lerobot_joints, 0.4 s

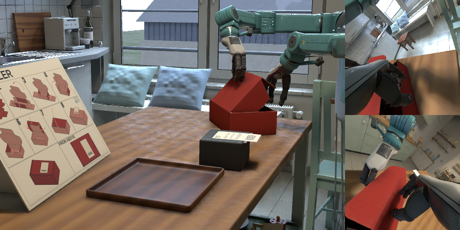R joints 98 20 -84 68 112 -67 -43, 560 -23 1021, 0 0 -100, 5 100 0, 42, tips 15 18 124, 21 75 125, 4 76 125. L joints 92 36 -92 116 72 -52 9, 440 30 945, 10 3 -99, -29 96 0, 44, tips 15 -17 124, 21 -76 126, 4 -76 125. Torso joints 286. Base. Camera 1079 1603 1253, -18 -96 -21, -98 18 0
{"right_j1.pos": 98.5, "right_j2.pos": 20.1, "right_j3.pos": -84.1, "right_j4.pos": 68.4, "right_j5.pos": 112.4, "right_j6.pos": -67.0, "right_j7.pos": -43.0, "right_grip.pos": 44, "right_thumb_x.pos": 15.2, "right_thumb_y.pos": 18.1, "right_thumb_z.pos": 124.1, "right_index_x.pos": 20.7, "right_index_y.pos": 75.5, "right_index_z.pos": 125.1, "right_middle_x.pos": 4.3, "right_middle_y.pos": 75.7, "right_middle_z.pos": 125.4, "left_j1.pos": 92.2, "left_j2.pos": 36.5, "left_j3.pos": -91.8, "left_j4.pos": 116.5, "left_j5.pos": 71.6, "left_j6.pos": -51.6, "left_j7.pos": 9.3, "left_grip.pos": 45, "left_thumb_x.pos": 14.7, "left_thumb_y.pos": -17.3, "left_thumb_z.pos": 124.3, "left_index_x.pos": 21.4, "left_index_y.pos": -75.7, "left_index_z.pos": 125.7, "left_middle_x.pos": 3.8, "left_middle_y.pos": -76.1, "left_middle_z.pos": 125.2, "t1.pos": 286.0, "forward.pos": 0.0, "left.pos": 0.0, "turn_left.pos": 0.0}

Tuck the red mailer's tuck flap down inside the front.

{"right_j1.pos": 96.7, "right_j2.pos": 18.7, "right_j3.pos": -84.0, "right_j4.pos": 65.6, "right_j5.pos": 112.3, "right_j6.pos": -67.5, "right_j7.pos": -46.6, "right_grip.pos": 44, "right_thumb_x.pos": 15.6, "right_thumb_y.pos": 18.2, "right_thumb_z.pos": 124.0, "right_index_x.pos": 21.5, "right_index_y.pos": 75.1, "right_index_z.pos": 126.0, "right_middle_x.pos": 4.4, "right_middle_y.pos": 75.9, "right_middle_z.pos": 125.4, "left_j1.pos": 92.3, "left_j2.pos": 36.1, "left_j3.pos": -91.6, "left_j4.pos": 114.8, "left_j5.pos": 73.1, "left_j6.pos": -51.0, "left_j7.pos": 6.4, "left_grip.pos": 45, "left_thumb_x.pos": 14.8, "left_thumb_y.pos": -17.8, "left_thumb_z.pos": 124.3, "left_index_x.pos": 21.6, "left_index_y.pos": -75.5, "left_index_z.pos": 125.3, "left_middle_x.pos": 4.2, "left_middle_y.pos": -76.3, "left_middle_z.pos": 125.2, "t1.pos": 285.8, "forward.pos": 0.0, "left.pos": 0.1, "turn_left.pos": 0.0}
